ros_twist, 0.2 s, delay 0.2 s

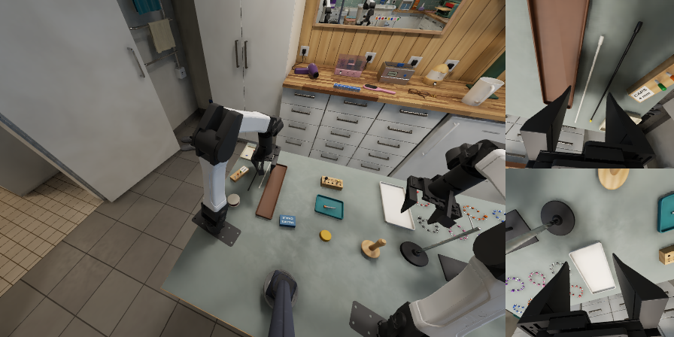R 396 -295 123, 1 4 -100, -3 100 4, 75. L 372 259 48, 15 -1 -99, -22 98 -5, 62. Camera -93 40 643, 56 34 -75, 51 -86 0

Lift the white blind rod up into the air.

right_twist: {linear: {x: 0.000, y: 0.000, z: 0.000}, angular: {x: 0.00, y: 0.00, z: 0.00}}
right_gripper: {position: 0.075}
left_twist: {linear: {x: 0.008, y: -0.005, z: -0.044}, angular: {x: 0.01, y: -0.04, z: -0.12}}
left_gripper: {position: 0.022}
